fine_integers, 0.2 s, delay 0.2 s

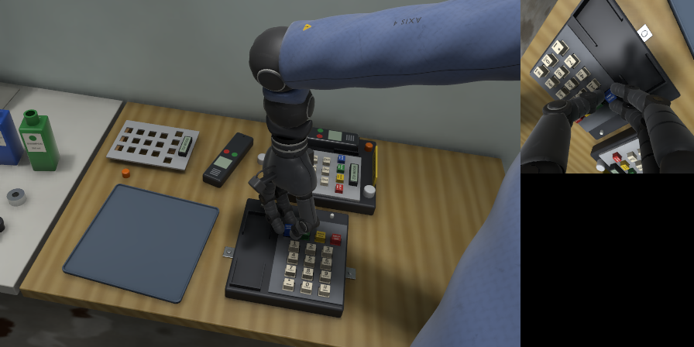R 671 -131 62, -10 -13 -99, 62 77 -16, 8, tips 0 -16 177, 15 15 178, -15 15 178. Base. Camera 63 -184 806, 69 13 -71, 25 -97 6
67069,-13140,6218,-10262,-29091,2459,773,0,-1558,17686,1517,1470,17837,-1517,1459,17818,0,0,0

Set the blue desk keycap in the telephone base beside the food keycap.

67237,-12957,5931,-10259,-29086,2453,601,0,-1571,17687,1517,1465,17836,-1517,1450,17814,-4,-3,-2
